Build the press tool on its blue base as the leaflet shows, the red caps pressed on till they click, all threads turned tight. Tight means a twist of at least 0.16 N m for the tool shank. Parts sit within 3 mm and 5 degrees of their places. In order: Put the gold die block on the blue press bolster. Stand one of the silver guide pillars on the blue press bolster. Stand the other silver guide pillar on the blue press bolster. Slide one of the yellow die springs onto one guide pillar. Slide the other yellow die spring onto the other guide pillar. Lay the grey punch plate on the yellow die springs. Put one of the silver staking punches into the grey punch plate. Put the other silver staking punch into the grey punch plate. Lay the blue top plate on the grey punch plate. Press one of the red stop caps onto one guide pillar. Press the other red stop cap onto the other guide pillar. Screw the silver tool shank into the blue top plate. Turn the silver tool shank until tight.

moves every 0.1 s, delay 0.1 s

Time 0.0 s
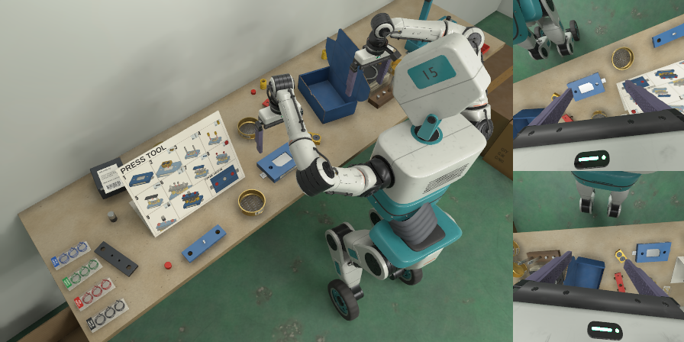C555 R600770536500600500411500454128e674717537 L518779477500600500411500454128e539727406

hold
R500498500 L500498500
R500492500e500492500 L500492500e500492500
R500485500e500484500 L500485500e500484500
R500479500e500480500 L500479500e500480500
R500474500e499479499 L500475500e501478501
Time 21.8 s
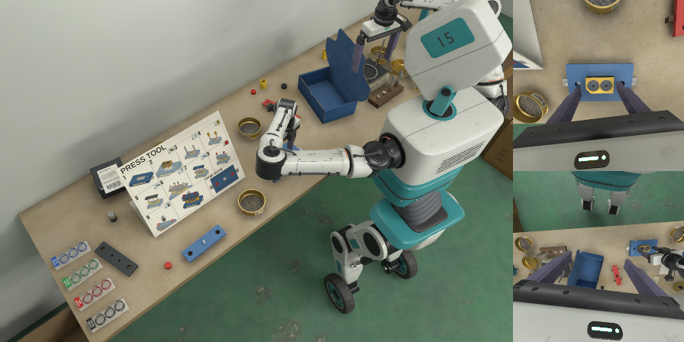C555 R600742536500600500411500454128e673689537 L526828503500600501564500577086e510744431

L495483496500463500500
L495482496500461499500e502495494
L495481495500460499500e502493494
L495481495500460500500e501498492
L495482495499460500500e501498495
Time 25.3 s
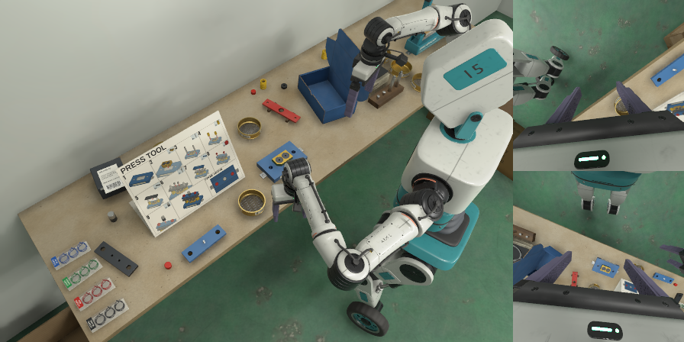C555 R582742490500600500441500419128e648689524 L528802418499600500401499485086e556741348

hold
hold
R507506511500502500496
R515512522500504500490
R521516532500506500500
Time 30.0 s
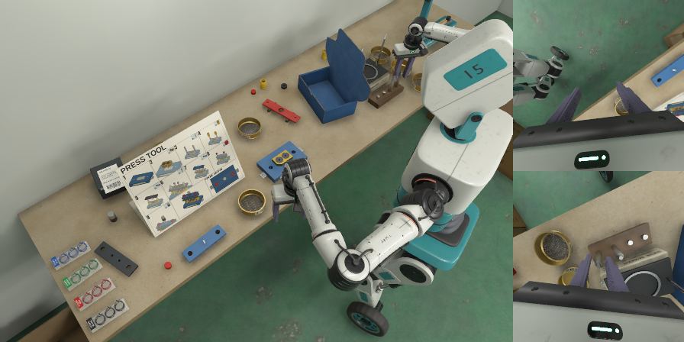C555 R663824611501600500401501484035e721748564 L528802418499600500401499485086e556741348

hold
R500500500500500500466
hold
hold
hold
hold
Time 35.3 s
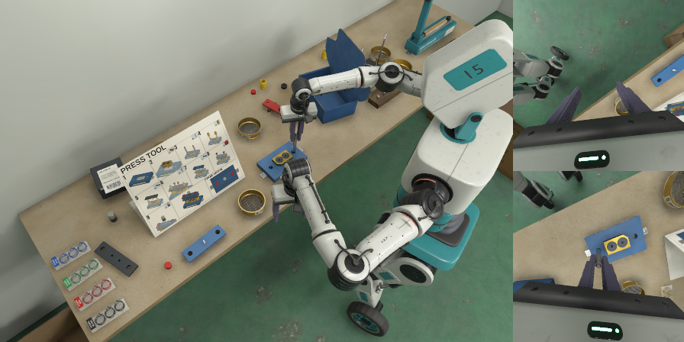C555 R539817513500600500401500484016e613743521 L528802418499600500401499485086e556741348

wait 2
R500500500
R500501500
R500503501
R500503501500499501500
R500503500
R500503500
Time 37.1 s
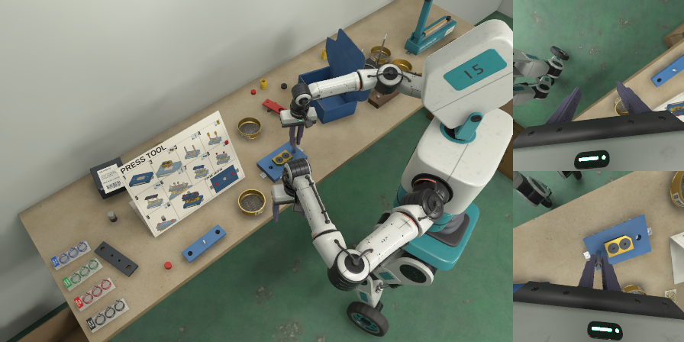C555 R539824514499600500401499483016e613746522 L528802418499600500401499485086e556741348

R500503500
R500502500
hold
hold
R500501500
R500500500500500500516
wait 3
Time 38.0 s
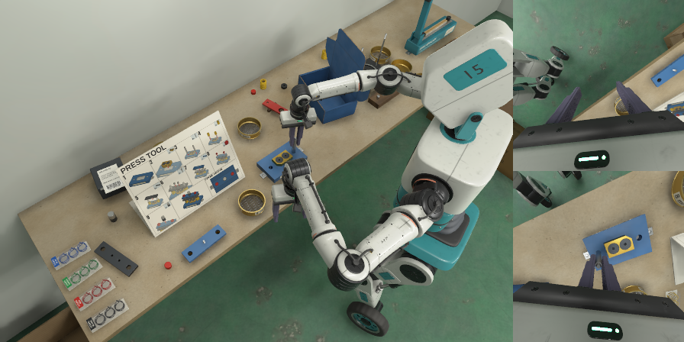C555 R539824514499600500401500483016e613747522 L528802418499600500401499485086e556741348

hold
hold
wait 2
R500487500
R501472500
R502461500
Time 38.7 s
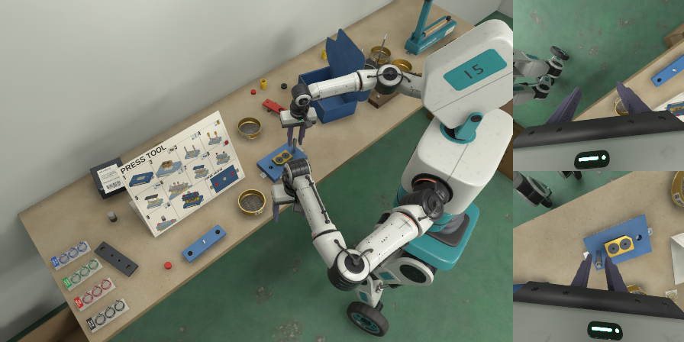C555 R539820514499600500401499483032e614743523 L528802418499600500401499485086e556741348

R505458501500500500503
R517471505
R531487509
R540495512499501499500e530479542
R545498513
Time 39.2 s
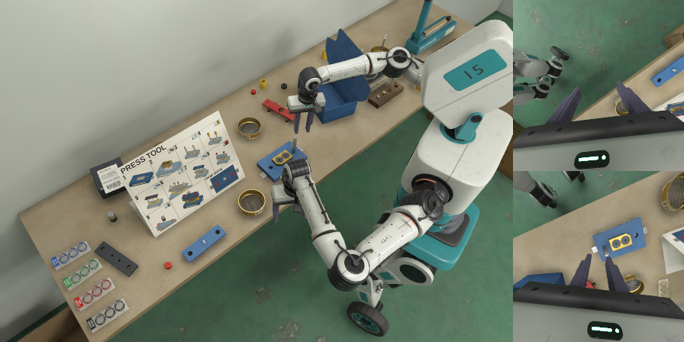C555 R546806516499600501401499483035e620733533 L528802417499600500401499485086e556741348

R549500513
R550501514
R550500514499500499503
R550500514
R551501514e542493524
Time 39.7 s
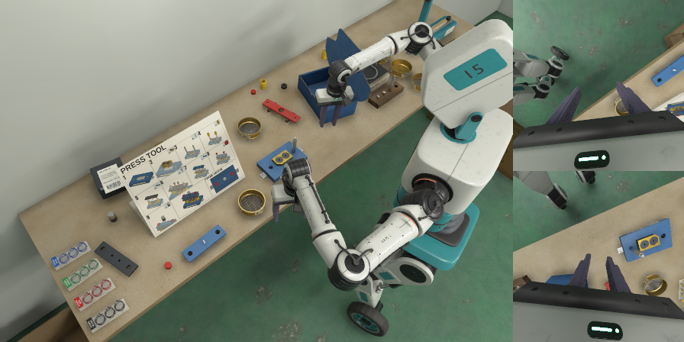C555 R572805523499600500401499484038e641725553 L528802418499600500401499485086e556741348

R550501515
R550501516
R549501517
R548501520500500498504
R546501524e550506512
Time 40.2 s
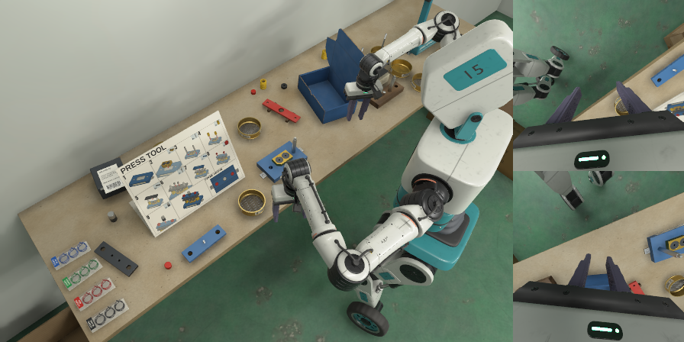C555 R600805531499600500401499484038e666724565 L528802418499600500401499485086e556741348

R544501527500500499505e552509509
R542501530e552514506
R539501534e550516502
R537501537
R534501540
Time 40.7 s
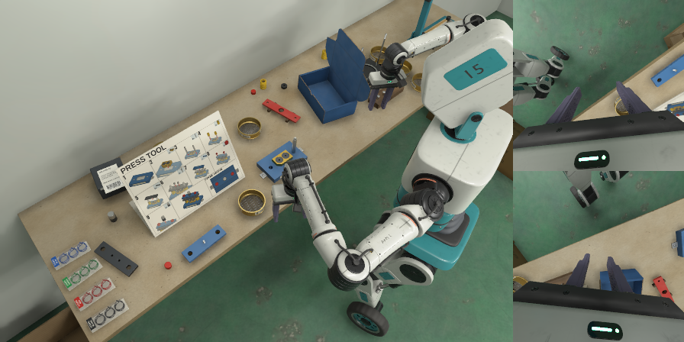C555 R623805547499600500401499484043e696730569 L528802418499600500401499485086e556741348

R531501543
R527501545
R524501547
R523501548
R522500548
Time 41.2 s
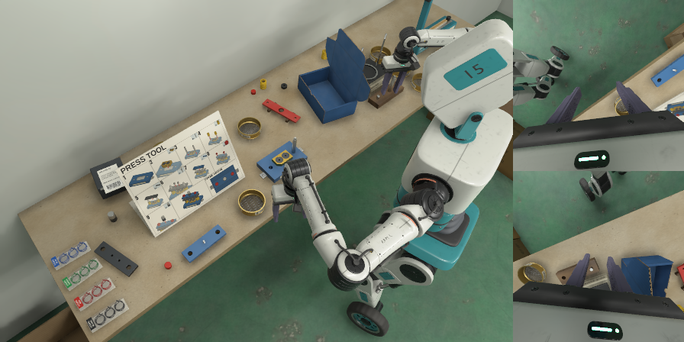C555 R640805570499600499401499484043e715741566 L528802418499600500401499485086e556741348

R521500548
R521501548
R520503545
R518507539
R513511528
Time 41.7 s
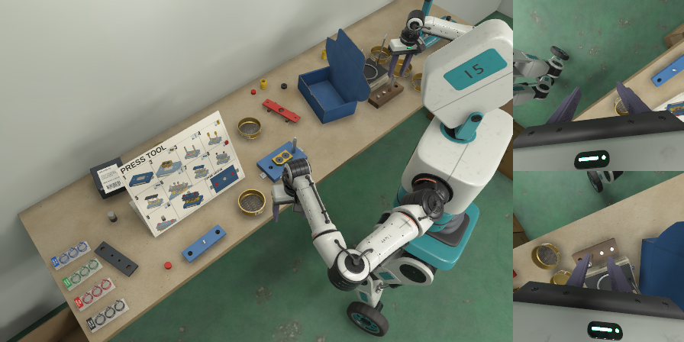C555 R651805595499600499401499484043e720745565 L528802418499600500401499485086e556741348

R505513514e498498500
R501512504501500499500
R500507501
hold
R500501500
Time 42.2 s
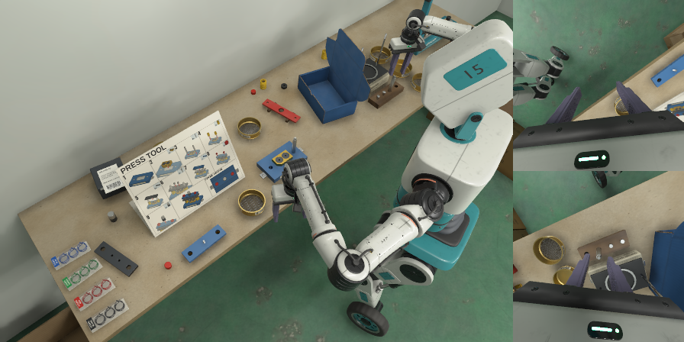C555 R655811603500600500401500484043e719745565 L528802418499600500401499485086e556741348

hold
hold
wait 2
R499509501500500500492
R498518501
R499522501
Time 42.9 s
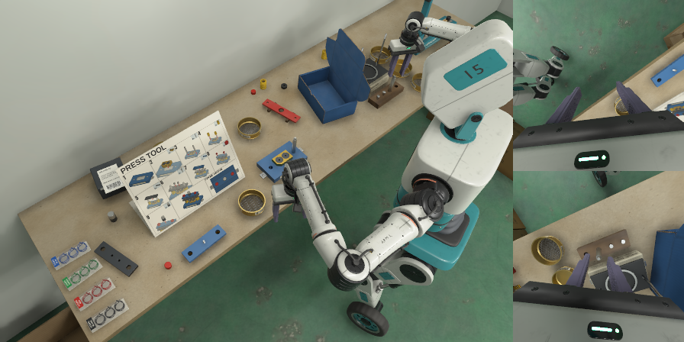C555 R654814603500600500401500484043e719745565 L528802417499600500401499485086e556741348

R500522500
R500519500
R500515500
R500509500
hold
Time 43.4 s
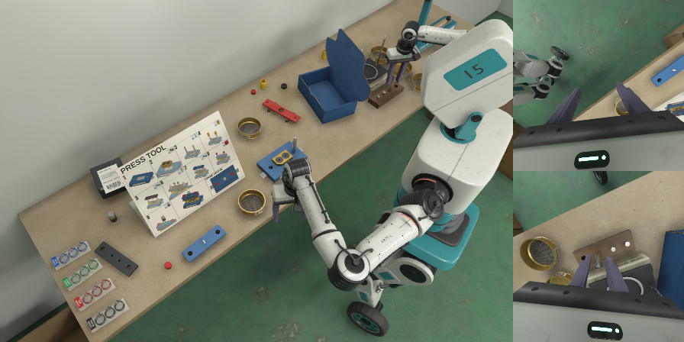C555 R654825603500600500401500484035e718746565 L528802418499600500401499485086e556741348

hold
R500499500500500500466
hold
hold
hold
hold
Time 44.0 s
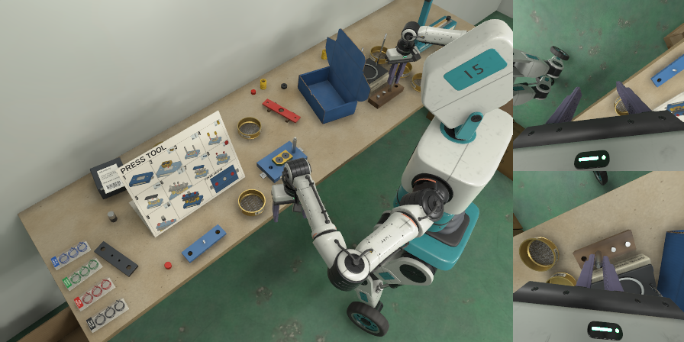C555 R654824603500600500401500484016e718746565 L528802418499600500401499485086e556741348

hold
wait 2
R500487500
R500473500
R500461499500499500500
R498455497500498500500
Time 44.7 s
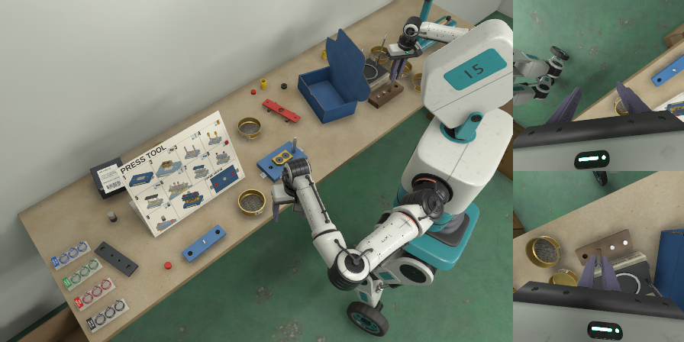C555 R654814603500600500401500483016e719745565 L528802418499600500401499485086e556741348

R492459484500497500500
R485467470500495500500
R481478461500495500500
R479487457499495500500
R478492455499495500500
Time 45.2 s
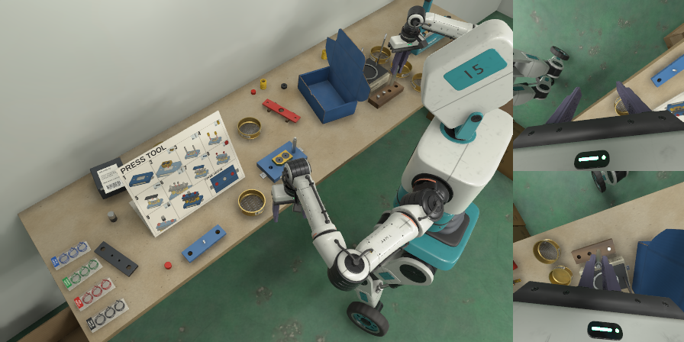C555 R647799589500600501403500476016e718743565 L528802418499600500401499485086e556741348

R477493454499495500500
R477494454499495500500e485486504
R477494454499495500500
R477494454499496500500
R478494454499496501500
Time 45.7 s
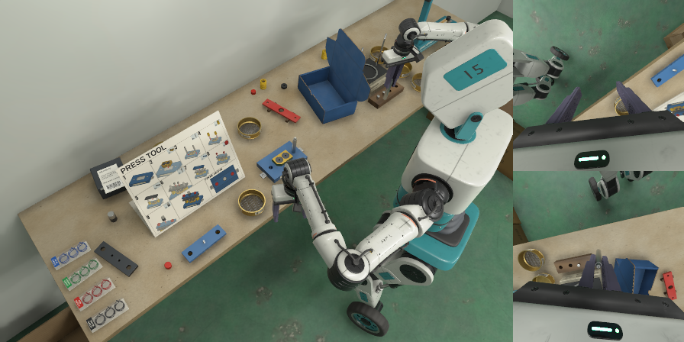C555 R635795564501600501406501467016e710737567 L528802418499600500401499485086e556741348

R478494455499495501500
R479494458499495500500
R482495465499497500500e473483500
R486496473499498501500e480485498
R493498485
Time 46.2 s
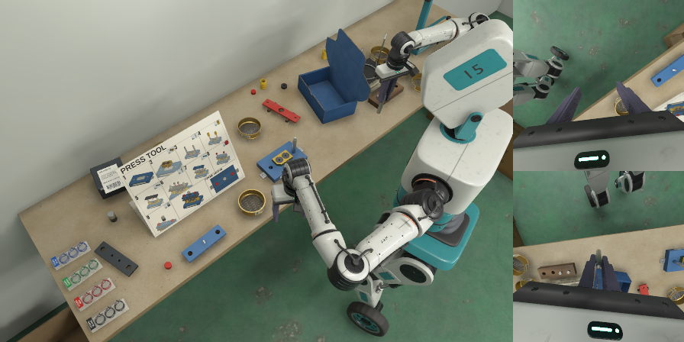C555 R624792542500600500408500460016e695728569 L528802418499600500401499485086e556741348

R498500495500499500500
hold
R500499501
B501500500
B508500503
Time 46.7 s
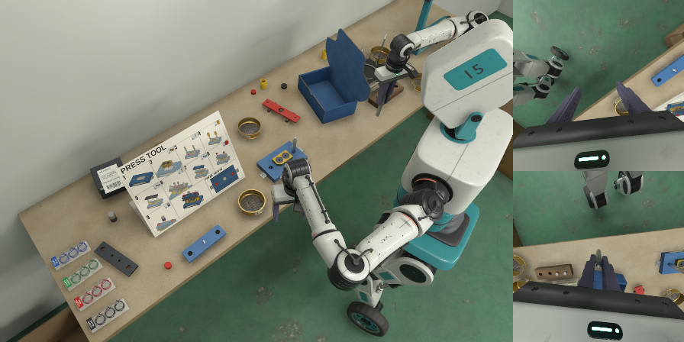C555 R623792540500600500409500459016e692726569 L528802418499600500401499485086e556741348

B521500508
B536500513
B547501517
B554501520
R499500500 B557501522
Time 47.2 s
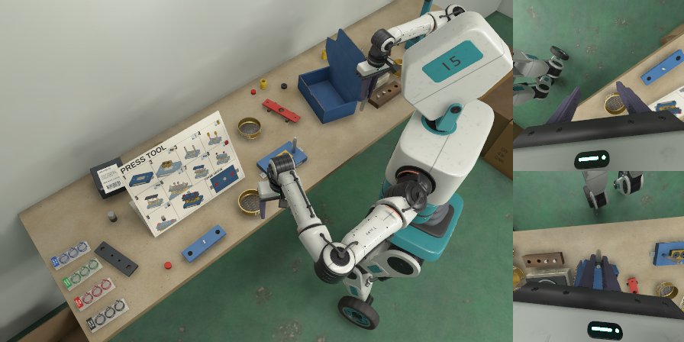C555 R604792548500600500411500455016e676726578 L515802422499600500402499480086e548741352

B556501521
B550501519
B540501515
B528501511
B513500505
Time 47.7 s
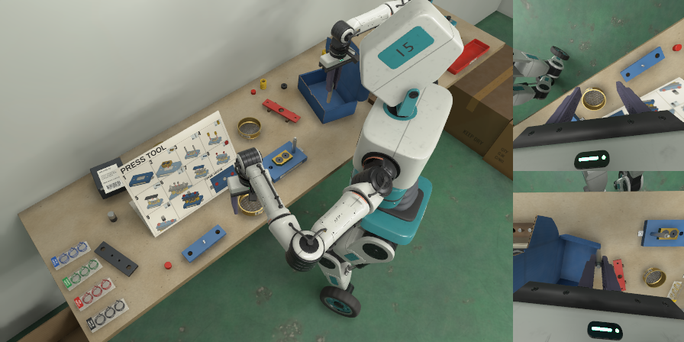C555 R573792559501600500414500449016e641726594 L493802426500600500404500473086e531741360

hold
R503498499500500501500
hold
hold
hold
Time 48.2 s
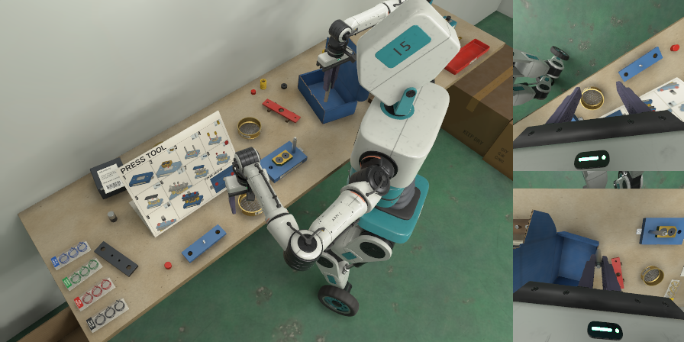C555 R572792559500600500415500448016e638726596 L493802426499600500404499473086e529741361

R500500500
hold
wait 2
R492499490500497500500
R482499479500493500500
R474500471500490500500
